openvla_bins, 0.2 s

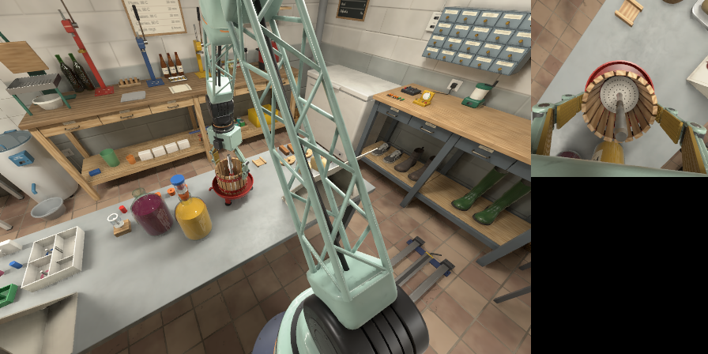R -170 -30 978, 1 72 69, 87 34 -36, 150. Camera 1588, 0 -72 -70

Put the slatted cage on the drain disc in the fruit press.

128 128 128 128 128 128 197
